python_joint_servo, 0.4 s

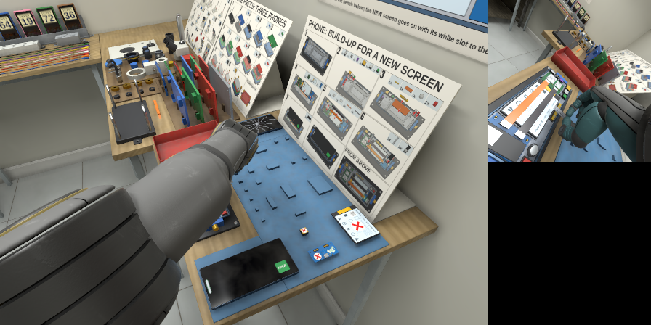R joints 41 52 73 113 -29 33 -46, 411 224 37, 1 -1 -100, 8 100 -1, 0, tips 15 30 90, 16 44 92, 5 37 57. Torso joints 478. Base. Camera 302 -228 508, 26 70 -66, 92 -38 -5
arm.servo_j([0.708, 0.907, 1.280, 1.978, -0.510, 0.569, -0.810])
arm.gripper.move(0.000)
arm.move_thumb(0.015, 0.030, 0.090)
arm.move_index(0.016, 0.044, 0.092)
arm.move_middle(0.005, 0.037, 0.057)
torso.move(0.478)
base.move(0.000, 0.000, 0.000)

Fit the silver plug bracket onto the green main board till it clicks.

arm.servo_j([0.604, 0.769, 1.277, 2.113, -0.485, 0.409, -0.640])
arm.move_thumb(0.015, 0.032, 0.089)
arm.move_index(0.017, 0.042, 0.091)
